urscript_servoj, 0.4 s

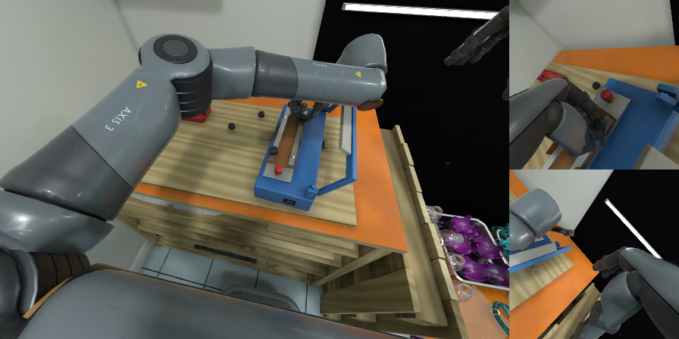R joints 46 92 -10 118 96 -84 28, 522 -304 320, 0 0 -100, 97 26 0, 96, tips 17 -13 122, 29 106 123, 6 107 125, -18 107 121. L joints 99 18 -87 72 75 -104 130, 631 -40 112, -1 0 -100, -51 -86 0, 16, tips 17 -30 123, 25 -64 124, 6 -62 125, -13 -40 64. Torso joints 595. Base. Camera 123 13 482, 59 12 -80, 19 -98 0
servoj([0.8099, 1.6080, -0.1673, 2.0525, 1.6675, -1.4707, 0.4849]) # right
rq_move(0) # right
set_thumb([0.017, -0.013, 0.122]) # right
set_index([0.029, 0.106, 0.123]) # right
set_middle([0.006, 0.107, 0.125]) # right
set_ring([-0.018, 0.107, 0.121]) # right
servoj([1.7237, 0.3091, -1.5235, 1.2499, 1.3129, -1.8075, 2.2695]) # left
rq_move(211) # left
set_thumb([0.017, -0.030, 0.123]) # left
set_index([0.025, -0.064, 0.124]) # left
set_middle([0.006, -0.062, 0.125]) # left
set_ring([-0.013, -0.040, 0.064]) # left
set_torso([0.595])
set_base([0.000, 0.000, 0.0000])

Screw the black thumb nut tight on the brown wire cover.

set_index([0.029, 0.106, 0.124]) # right
servoj([1.6884, 0.6334, -1.5629, 1.6754, 1.0947, -1.3430, 1.6982]) # left
rq_move(254) # left
set_thumb([0.018, -0.046, 0.118]) # left
set_index([0.024, -0.057, 0.122]) # left
set_middle([0.006, -0.054, 0.121]) # left
set_ring([-0.013, -0.040, 0.059]) # left
